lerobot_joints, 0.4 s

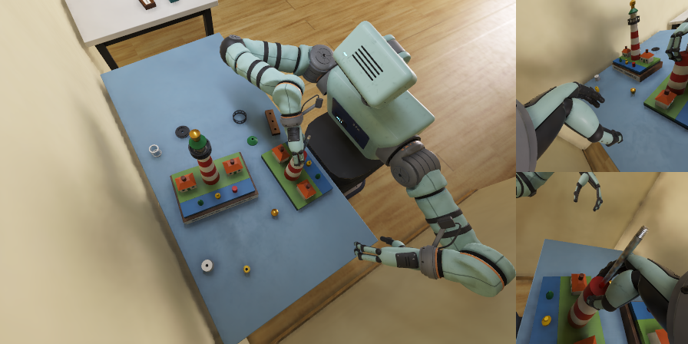R joints 109 59 -53 130 113 -74 78, 397 26 174, -27 23 -93, 62 78 2, 30, tips 12 17 104, 18 58 105, 4 60 105. L joints 19 81 52 120 151 -113 69, 409 333 221, -13 -42 -90, -96 30 0, 60, tips 13 -3 104, 18 -76 105, 3 -75 105. Torso joints 76. Base. Camera 712 222 819, -24 -31 -92, -85 52 5
{"right_j1.pos": 109.0, "right_j2.pos": 58.5, "right_j3.pos": -53.0, "right_j4.pos": 130.1, "right_j5.pos": 113.5, "right_j6.pos": -73.8, "right_j7.pos": 77.9, "right_grip.pos": 37, "right_thumb_x.pos": 12.3, "right_thumb_y.pos": 16.7, "right_thumb_z.pos": 104.4, "right_index_x.pos": 18.3, "right_index_y.pos": 58.1, "right_index_z.pos": 105.3, "right_middle_x.pos": 4.5, "right_middle_y.pos": 60.1, "right_middle_z.pos": 105.4, "left_j1.pos": 18.6, "left_j2.pos": 80.6, "left_j3.pos": 52.3, "left_j4.pos": 120.0, "left_j5.pos": 151.3, "left_j6.pos": -113.4, "left_j7.pos": 69.2, "left_grip.pos": 74, "left_thumb_x.pos": 12.7, "left_thumb_y.pos": -3.1, "left_thumb_z.pos": 104.4, "left_index_x.pos": 17.7, "left_index_y.pos": -75.6, "left_index_z.pos": 105.2, "left_middle_x.pos": 3.1, "left_middle_y.pos": -75.5, "left_middle_z.pos": 104.8, "t1.pos": 75.9, "forward.pos": 0.0, "left.pos": 0.0, "turn_left.pos": 0.0}

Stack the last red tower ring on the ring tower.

{"right_j1.pos": 109.2, "right_j2.pos": 58.5, "right_j3.pos": -53.0, "right_j4.pos": 130.1, "right_j5.pos": 113.7, "right_j6.pos": -73.9, "right_j7.pos": 78.0, "right_grip.pos": 39, "right_thumb_x.pos": 12.3, "right_thumb_y.pos": 15.5, "right_thumb_z.pos": 104.4, "right_index_x.pos": 17.8, "right_index_y.pos": 59.4, "right_index_z.pos": 105.3, "right_middle_x.pos": 4.9, "right_middle_y.pos": 61.4, "right_middle_z.pos": 105.3, "left_j1.pos": 18.6, "left_j2.pos": 80.6, "left_j3.pos": 52.3, "left_j4.pos": 120.0, "left_j5.pos": 151.4, "left_j6.pos": -113.4, "left_j7.pos": 69.2, "left_grip.pos": 74, "left_thumb_x.pos": 12.8, "left_thumb_y.pos": -2.4, "left_thumb_z.pos": 104.0, "left_index_x.pos": 17.6, "left_index_y.pos": -74.9, "left_index_z.pos": 105.2, "left_middle_x.pos": 3.1, "left_middle_y.pos": -75.1, "left_middle_z.pos": 104.8, "t1.pos": 75.7, "forward.pos": 0.0, "left.pos": 0.0, "turn_left.pos": 0.0}
